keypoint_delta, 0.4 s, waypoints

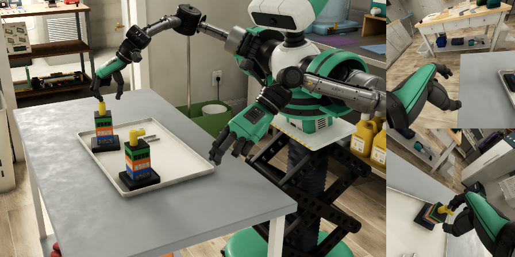R -282 500 1383, -5 99 12, -97 -2 -23, 40, tips 15 19 124, 23 73 125, 6 74 126, -10 41 66, -21 39 59. L 74 475 930, -32 91 25, 62 1 78, 71, tips 15 -3 124, 24 -90 125, 6 -90 125, -10 -41 66, -21 -39 60. Base. Camera 685, 0 41 91, 100 1 0

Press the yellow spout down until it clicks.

R497523500509500504500502502t500500500i501502501m500500500r500500499l500500499 L498501500503500503497500496t500500500i500499500m500500500r500500499l500500500 B500500500
